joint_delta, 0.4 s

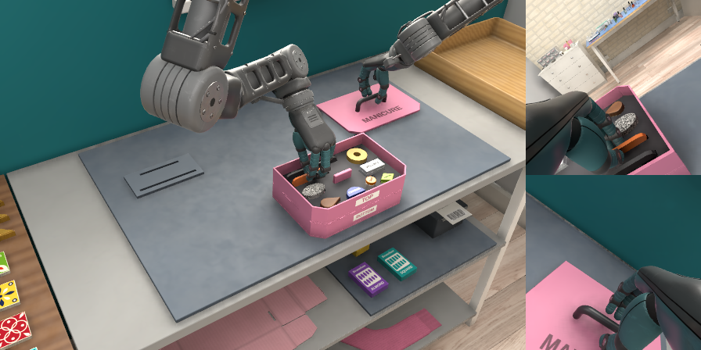R joints 1 56 -80 117 -32 -62 100, 209 -191 813, 0 0 -100, 100 1 0, 27, tips 15 26 125, 23 68 125, 7 68 125, -10 40 67. L joints -22 37 -52 117 40 -96 -121, 6 146 839, -8 -1 -100, 100 5 -8, 1, tips 15 -38 124, 24 -53 125, 6 -53 125, -10 -44 55. Torso joints 532. Base. Camera -688 683 1560, 66 -40 -64, -52 -86 0

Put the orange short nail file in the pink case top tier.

R500500500500500500500499t500500500i500500500m500500499r500500500 L495493509491495498490499t502488496i499507497m500505498r500500500 B500500500
